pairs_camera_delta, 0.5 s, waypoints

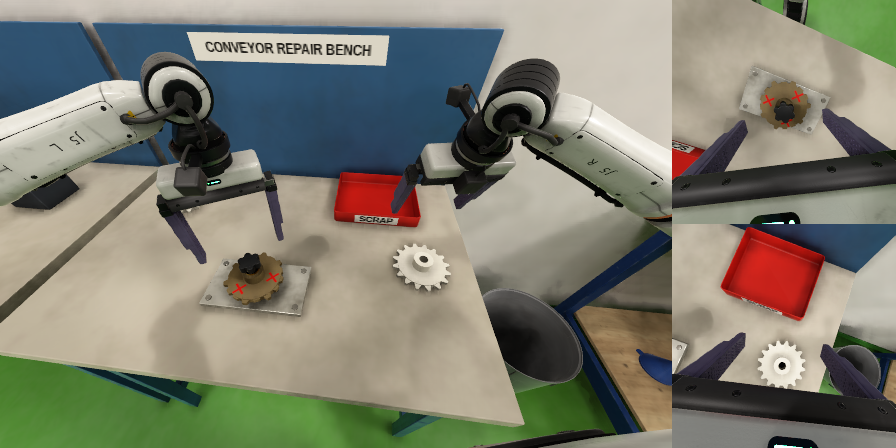R 192 -42 511, -4 37 93, 99 -7 8, 128. L -174 35 450, 0 71 71, -92 28 -28, 128. Base. Head -9 45. Camera 497, 0 -71 -71

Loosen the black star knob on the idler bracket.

R: position x=+0 y=+0 z=+0 rotation rx=+0.5 ry=-0.6 rz=+0.0 | L: position x=-1 y=+30 z=+31 rotation rx=+0.0 ry=+0.0 rz=-0.1 grip=-46 | base forward=+0 left=+0 turn_left=+0.0
